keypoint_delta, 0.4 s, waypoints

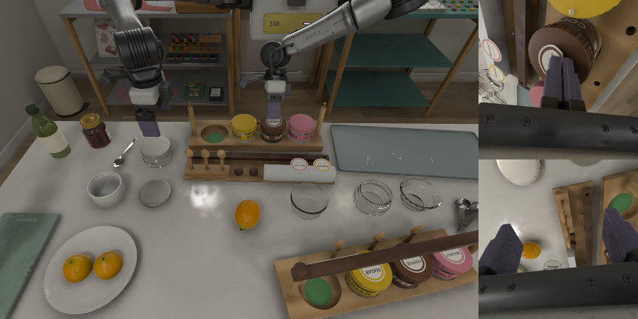R -204 433 536, 0 100 0, 6 0 100, 94. L 104 546 690, 0 89 -45, 2 45 89, 0. Base. Camera 646, 0 74 68, 100 1 0

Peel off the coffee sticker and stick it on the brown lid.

R500500500 L499496440502517613502536617 B500500500
